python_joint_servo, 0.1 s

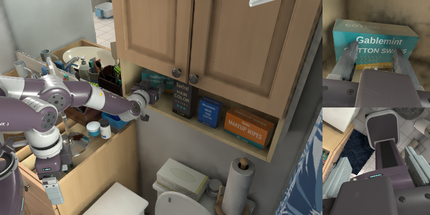R joints -49 12 -9 123 -1 54 49, 284 37 94, 0 0 -100, 0 -100 0, 94. L joints 20 21 78 30 -127 49 143, 607 513 58, 55 83 -8, 84 -55 0, 60. Torso joints 870. Camera 458 -473 703, 14 78 -61, 99 -17 1
right.servo_j([-0.847, 0.206, -0.149, 2.141, -0.012, 0.940, 0.855])
right.gripper.move(0.094)
left.servo_j([0.345, 0.371, 1.368, 0.530, -2.221, 0.849, 2.499])
left.gripper.move(0.060)
torso.move(0.870)

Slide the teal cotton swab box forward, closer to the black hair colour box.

right.servo_j([-0.847, 0.206, -0.149, 2.143, -0.012, 0.938, 0.855])
left.servo_j([0.350, 0.410, 1.329, 0.498, -2.166, 0.849, 2.445])
torso.move(0.871)
